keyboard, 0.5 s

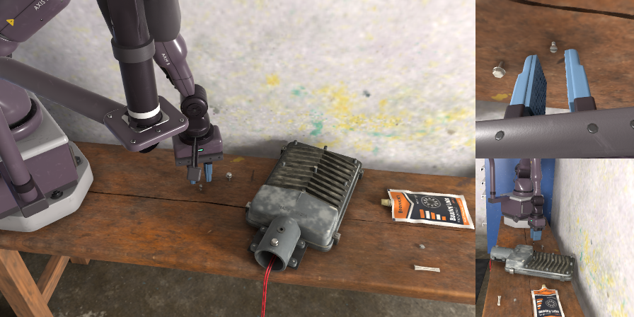R -78 653 675, 0 100 0, -98 0 -21, 22. Camera 695, 0 67 74, 100 0 0

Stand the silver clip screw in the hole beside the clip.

> a2 f17 w6
